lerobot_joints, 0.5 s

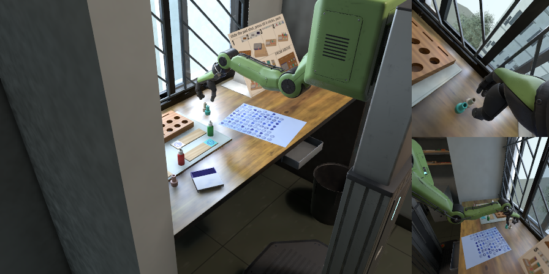R joints 30 -2 69 -61 -9, 652 -141 817, 1 -7 -100, 99 13 0, 36, tips 14 21 124, 24 72 125, 7 72 125, -10 40 66. Torso joints 739. Base. Camera -270 873 1552, 56 -61 -57, -74 -67 -2
{"j1.pos": 29.6, "j2.pos": -1.6, "j3.pos": 68.6, "j4.pos": -61.1, "j5.pos": -8.8, "grip.pos": 38, "thumb_x.pos": 14.5, "thumb_y.pos": 21.3, "thumb_z.pos": 124.3, "index_x.pos": 23.7, "index_y.pos": 72.2, "index_z.pos": 125.4, "middle_x.pos": 6.7, "middle_y.pos": 72.4, "middle_z.pos": 125.4, "ring_x.pos": -10.0, "ring_y.pos": 40.1, "ring_z.pos": 65.9, "t1.pos": 739.3, "forward.pos": 0.0, "left.pos": 0.0, "turn_left.pos": 0.0}

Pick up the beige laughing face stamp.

{"j1.pos": 31.2, "j2.pos": -1.9, "j3.pos": 65.7, "j4.pos": -59.8, "j5.pos": -9.3, "grip.pos": 37, "thumb_x.pos": 14.6, "thumb_y.pos": 21.3, "thumb_z.pos": 124.3, "index_x.pos": 24.4, "index_y.pos": 72.1, "index_z.pos": 125.3, "middle_x.pos": 6.7, "middle_y.pos": 72.4, "middle_z.pos": 125.4, "ring_x.pos": -10.0, "ring_y.pos": 40.0, "ring_z.pos": 66.0, "t1.pos": 739.3, "forward.pos": 0.0, "left.pos": 0.0, "turn_left.pos": 0.0}
